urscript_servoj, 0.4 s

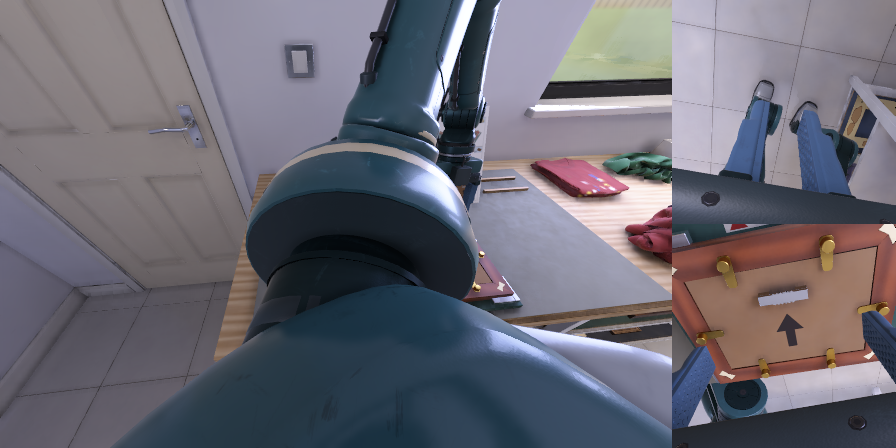R joints 11 146 -121 111 -6 45 -41, -127 -517 974, -7 25 -96, -94 -33 -1, 110. L joints 89 51 -97 118 -94 84 82, 392 189 919, 0 1 -100, 24 -97 -1, 23. Torso joints 394. Base. Head -79 45. Camera 44 -80 1325, 13 -70 -70, -98 -18 0
servoj([0.1995, 2.5566, -2.1090, 1.9426, -0.1018, 0.7940, -0.7164]) # right
rq_move(1) # right
servoj([1.5563, 0.8844, -1.6954, 2.0615, -1.6421, 1.4626, 1.4273]) # left
rq_move(202) # left
set_torso([0.394])
set_base([0.000, 0.000, 0.0000])
set_head([-1.3872, 0.7812])

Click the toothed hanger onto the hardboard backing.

servoj([-0.2526, 2.5693, -2.2065, 1.8962, 0.5549, 1.0446, -1.4199]) # right
servoj([1.5555, 0.8849, -1.6957, 2.0620, -1.6431, 1.4613, 1.4272]) # left
set_base([0.000, 0.000, 0.0002])
